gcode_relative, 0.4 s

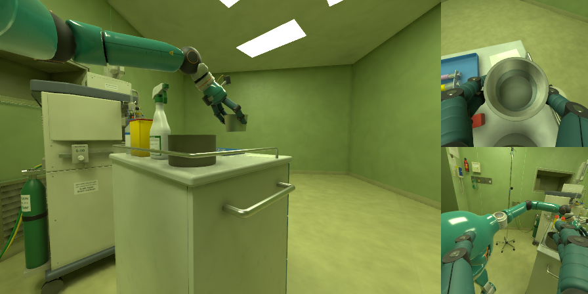R 366 -50 1257, -52 85 -7, 84 52 14, 126, tips 0 -75 146, 12 74 147, -12 74 147. L 617 440 1060, 70 -16 -70, -28 -96 -7, 71, tips 0 47 145, 12 -43 146, -12 -40 147. Camera 164 64 999, 71 70 -5, 70 -71 0

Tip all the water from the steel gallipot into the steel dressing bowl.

T2 G91 G1 X-64.9 Y19.4 Z8.2 A-0.2 B0.3 C0.6 S57.0
